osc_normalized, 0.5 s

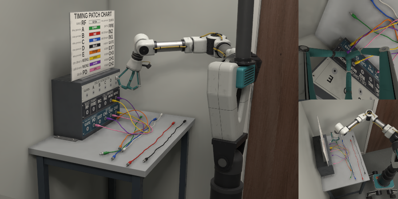R 718 -368 162, 35 -4 -94, -36 92 -17, 0, tips 0 -10 169, 0 -2 161, -5 5 169. Base. Camera -414 1269 656, 50 -83 -26, -85 -52 2

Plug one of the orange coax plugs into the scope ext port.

[-0.295, 0.002, -0.166, 0.117, 0.278, -0.196, 0.73, 0.000, -0.043, 0.001, 0.044, 0.022, -0.001, -0.032, 0.019, 0.000, 0.000, 0.000, 0.000]
